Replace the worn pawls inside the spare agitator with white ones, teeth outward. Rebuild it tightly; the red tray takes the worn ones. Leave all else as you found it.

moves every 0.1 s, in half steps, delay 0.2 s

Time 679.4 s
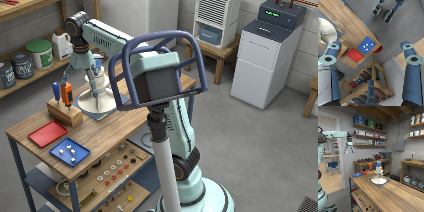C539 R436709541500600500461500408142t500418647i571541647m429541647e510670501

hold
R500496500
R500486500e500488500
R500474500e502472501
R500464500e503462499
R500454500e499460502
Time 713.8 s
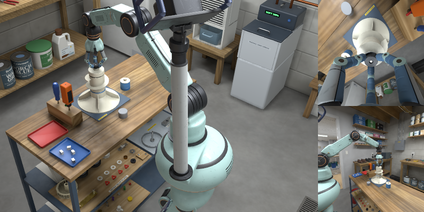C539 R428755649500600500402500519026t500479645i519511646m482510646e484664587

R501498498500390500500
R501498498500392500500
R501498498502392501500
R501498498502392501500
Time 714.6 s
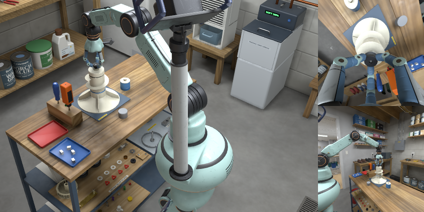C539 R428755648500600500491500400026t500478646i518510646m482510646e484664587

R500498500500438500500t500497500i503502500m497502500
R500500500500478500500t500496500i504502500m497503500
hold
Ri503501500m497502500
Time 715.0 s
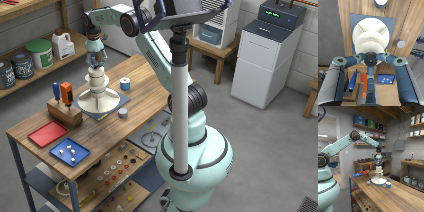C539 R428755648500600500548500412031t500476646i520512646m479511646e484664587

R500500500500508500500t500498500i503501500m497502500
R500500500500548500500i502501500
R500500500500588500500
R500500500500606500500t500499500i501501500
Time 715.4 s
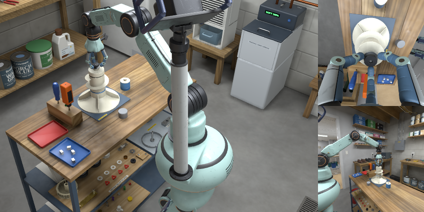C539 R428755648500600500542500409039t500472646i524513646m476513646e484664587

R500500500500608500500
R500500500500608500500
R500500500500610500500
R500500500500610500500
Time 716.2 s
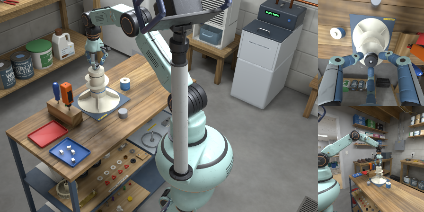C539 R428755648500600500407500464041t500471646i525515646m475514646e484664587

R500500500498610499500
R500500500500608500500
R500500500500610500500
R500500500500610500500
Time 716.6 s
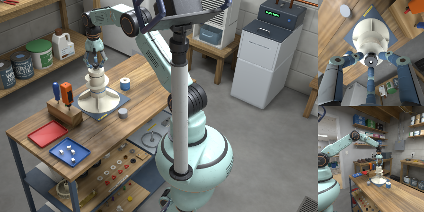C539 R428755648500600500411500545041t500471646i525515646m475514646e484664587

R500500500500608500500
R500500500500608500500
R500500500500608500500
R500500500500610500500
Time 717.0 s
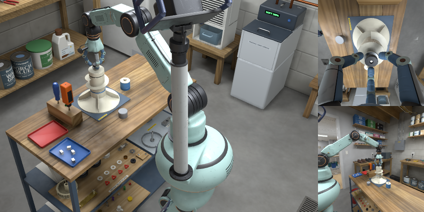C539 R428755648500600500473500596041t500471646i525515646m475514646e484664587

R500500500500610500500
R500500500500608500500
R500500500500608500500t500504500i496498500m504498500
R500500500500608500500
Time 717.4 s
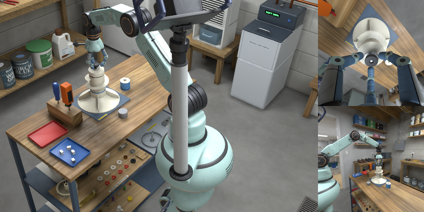C539 R428755648500600500554500584041t500471646i525515646m475514646e484664587

R500500500500602500500t500504500i496498500
R500500500500564500500t500504500i496497500m504498500
Rt500504500i496497500
Rt500502500i499499500m501499500
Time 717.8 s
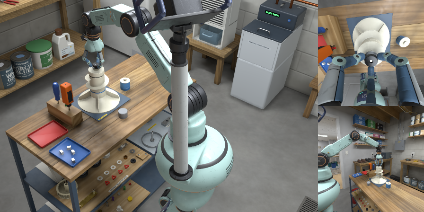C539 R428755648500600500597500524033t500476646i521513646m479512646e484664587

Rt500503499i494497498m505497498
R500500500500492500500t500506497i491495495m508495496
R500500500500454500500t500507497i490494495m509495496
R500498500500412500500t500507497i490494495m509495496
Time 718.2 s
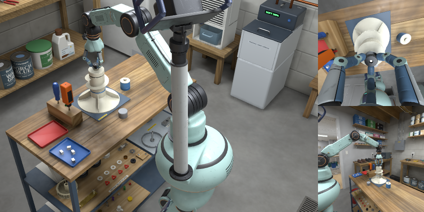C539 R428755648500600500598500521028t500478646i519511647m482511646e484664587

R501498498502394501500t500508497i490493495m510495496
R501498498502392501500t500509496i488492494m512495494
R500498500500390500500t500510496i487490493m513494494
R500498500498390499500t500511495i486490492m514493493
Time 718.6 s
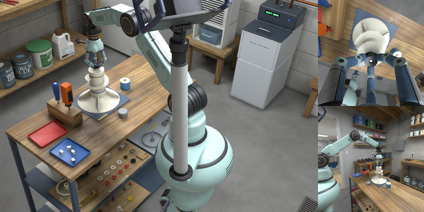C539 R428755648500600501565500576026t500479646i518511646m482510646e484664587

R500498500500390500500
R501498498500392500500
R501498498500390500500
R501498498500390500500
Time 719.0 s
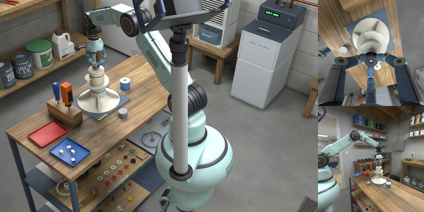C539 R428755648500600500488500599025t500479645i518511646m482510645e484664587

R501498498500392500500
R499498497500390500500
R501498498500392500500
R501498498500392500500
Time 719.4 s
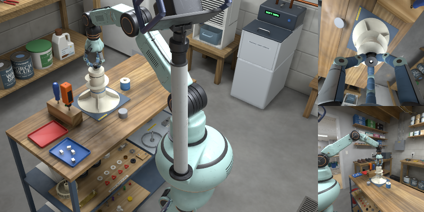C539 R428755648500600500418500557025t500479645i518511646m482510645e484664587

R501498498500390500500t500510496i487489493m515494493
R501498498500390500500
R501498498500392500500
R501498498500392500500
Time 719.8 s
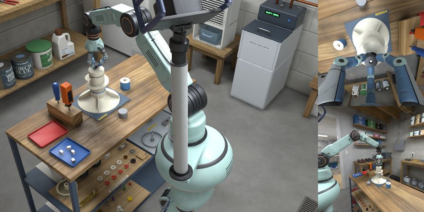C539 R428755648500600500403500477025t500479645i518511646m482510645e484664587

R501498498500392500500
R501498498502390501500
R501498498502390501500
R501498498501390498500t500508497i490492495m511495495
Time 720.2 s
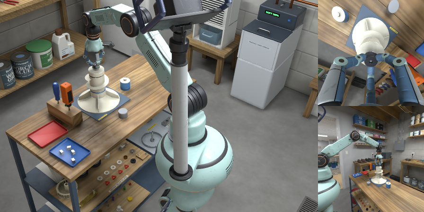C539 R428755648500600500451500413025t500479646i518511646m482510645e484664587

R503498499501390498500t500503499i497497499m504498499
R503498499500398500500t500499500i501501500m499501500
R503498499500438500500t500497500i503502500m497502500
R500500500500478500500t500496500i504502500m496503500
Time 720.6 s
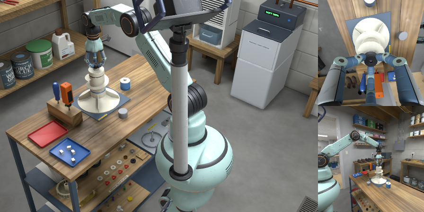C539 R428755648500600500531500405027t500478646i519511646m481510646e484664587

hold
Ri503502500
R500500500500508500500t500498500i503501500m498502500
R500500500500546500500t500498500i502501500m498502500
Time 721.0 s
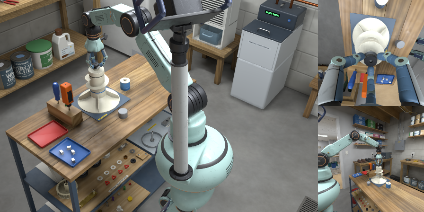C539 R428755648500600500548500413035t500474646i522513646m478512646e484664587

R500500500500588500500
R500500500500606500500i501501500
R500500500500610500500
R500500500500608500500
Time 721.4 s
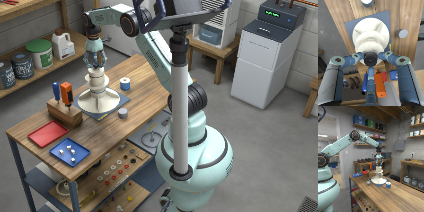C539 R428755648500600500505500400040t500472646i524514646m476514646e484664587

R500500500500608500500
R500500500500610500500
R500500500500608500500
R500500500500608500500
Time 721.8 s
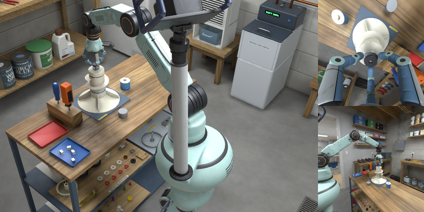C539 R428755648500600500429500429041t500472646i525515646m475514646e484664587

R500500500499608502500
R500500500499610502500
R500500500498610499500
R500500500498610499500
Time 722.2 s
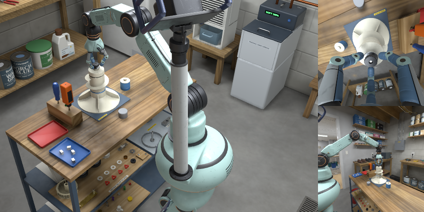C539 R428755648500600500400500504041t500472646i525515646m475514646e484664587

R500500500500608500500
R500500500500610500500
R500500500500610500500
R500500500500608500500
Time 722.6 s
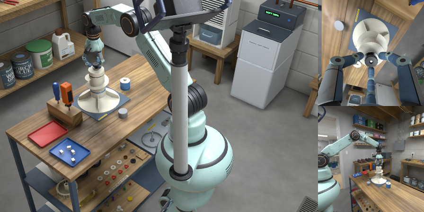C539 R428755648500600500437500577041t500472646i525515646m475514646e484664587

R500500500500606500500
R500500500500610500500
R500500500500610500500
R500500500500610500500
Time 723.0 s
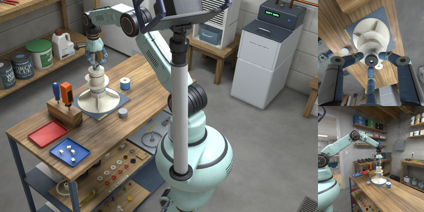C539 R428755648500600500514500599041t500472646i525515646m475514646e484664587

R500500500500608500500t500504500i496498500m503498500
R500500500500610500500
R500500500500602500500t500504500
R500500500500562500500t500504500i496498500m503498500
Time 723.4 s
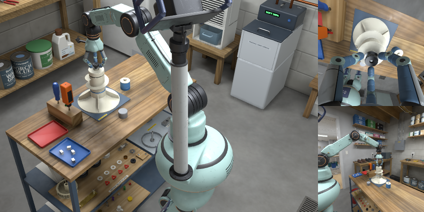C539 R428755648500600500583500555038t500474646i523514646m477513646e484664587

Rt500504500i497498500m503498500
Rt500504500i496498500m503498500
R500500500500500500500t500501500i499499500m500501500
Rt500505498i493496497m505497498
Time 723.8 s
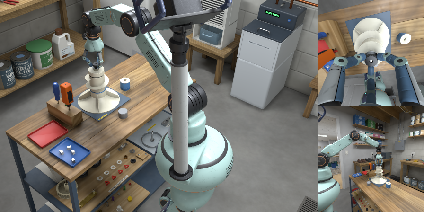C539 R428755648500600500598500520030t500478647i520512647m480511646e484664587

R502500501500492500500t500509496i488493494m511494495
R502500501500454500500t500507497i491494496m508496497
R500500500500412500500t500508496i490494495m508496496
R500500500502394501500t500509496i489493495m510496496
R500498500502392501500t500510496i488491494m512495495
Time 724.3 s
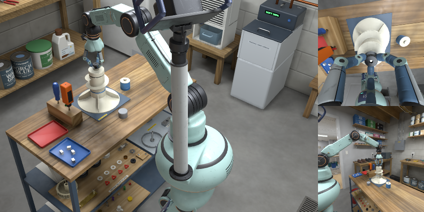C539 R428755648500600500594500535027t500479646i519512646m481510646e484664587

R501498498500390500500t500511496i487490493m514494494
R500500500500390500500t500511495i486489492m514493493
R500498500500392500500
R500498500500392500500t500511495
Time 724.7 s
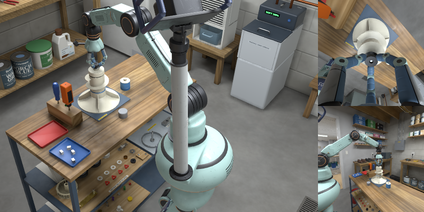C539 R428755648500600500538500592026t500480646i518512646m482510645e484664587

R500500500500390500500
R500498500500392500500
R500498500500392500500
R501498498500390500500m515494493
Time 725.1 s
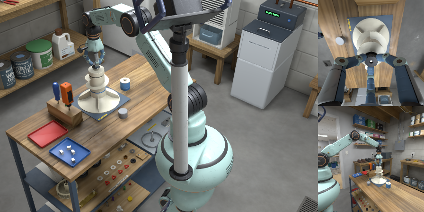C539 R428755648500600500457500590026t500480646i518512646m481510645e484664587

R501498498500390500500
R499498497500390500500
R499498497500390500500
R501498498500390500500i487488493m515494493
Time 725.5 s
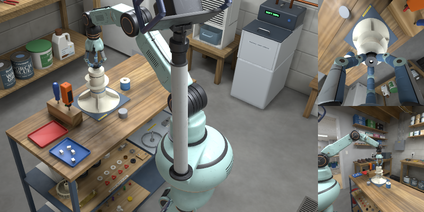C539 R428755648500600500404500529026t500480646i518512646m481510645e484664587

R501498498500392500500
R501498498502390501500
R501500498502390501500
R501500498500390500500
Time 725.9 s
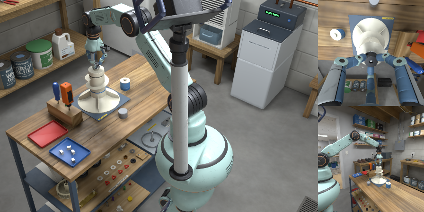C539 R428755649500600500414500449026t500479646i518511646m481510645e484664587

R501498498501392498500
R501498498501390498500t500509496i490492495m511496495
R501498498500392500500t500503499i497497499m504499499
R501500498500398500500t500499500i501501500m499501500
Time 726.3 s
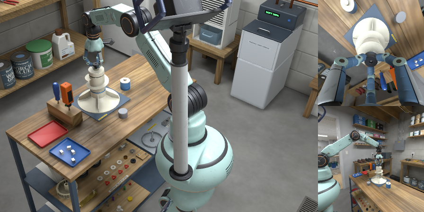C539 R428755648500600500481500402026t500479646i518511646m482510645e484664587

R501500498500436500500t500497500i503502500m497502500
R501500498500480500500t500496500i504502500m496503500
Rt500494500i505502500m495504500
R500500500500500500500m496503501
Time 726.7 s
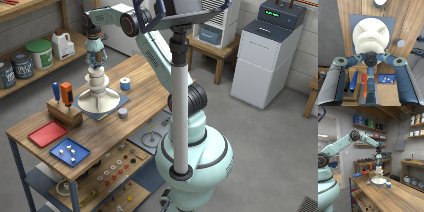C539 R428754648500600500547500412030t500477646i519512646m480511646e484664587

Ri503501500
R500500500500508500500
R500500500500546500500
R500500500500588500500
